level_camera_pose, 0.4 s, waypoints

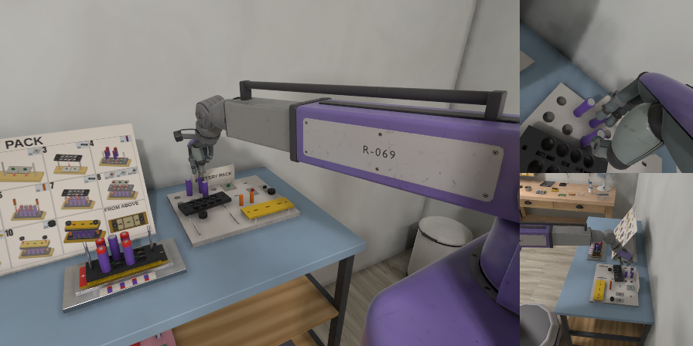R -178 383 829, 0 100 0, -47 0 88, 20, tips 14 30 122, 24 65 123, 7 65 123, -9 32 78, -18 32 70. Base. Camera 1317, 0 42 91, 100 0 0
R456596457500600500453500588020t500500500i500500500m500500500r500500500l500500500 B500500500

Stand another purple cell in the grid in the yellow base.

R458601463500600500453500588020r500500499
